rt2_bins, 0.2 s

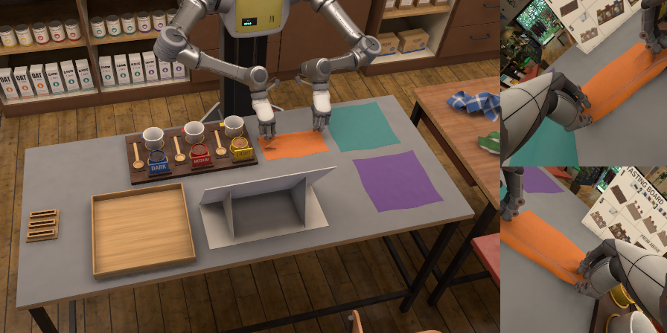R 666 -117 858, 3 0 -100, 100 4 3, 15, tips 16 34 134, 26 67 135, 7 65 135, -11 43 71. L 671 90 859, 2 0 -100, -99 11 -2, 13, tips 16 -36 134, 26 -65 135, 6 -65 135, -11 -43 72. Base. Camera 2008 -614 2231, -64 21 -74, 27 96 3

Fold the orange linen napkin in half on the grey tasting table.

0 130 128 128 128 127 128 236 128 130 128 128 126 128 128 127 128 128 128 128 129 128 128 128 127 128 242 128 126 128 128 129 128 128 129 128 128 128 128 128 128 128
